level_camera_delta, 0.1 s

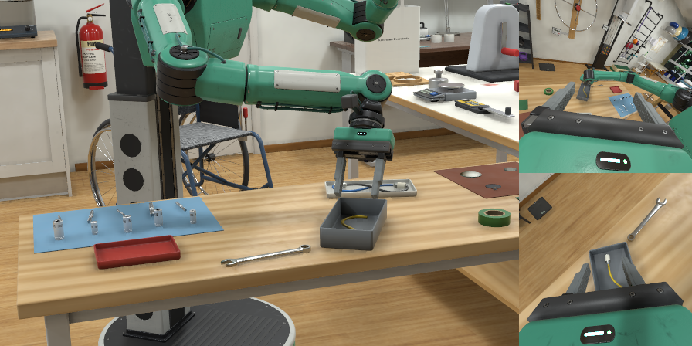R 168 443 1496, -20 79 -58, -94 1 34, 60. L 317 26 2025, -37 21 -91, -92 -24 32, 110. Camera 540, -1 26 97, 100 4 0

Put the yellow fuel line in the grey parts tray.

R511465528496500503529 L500500500
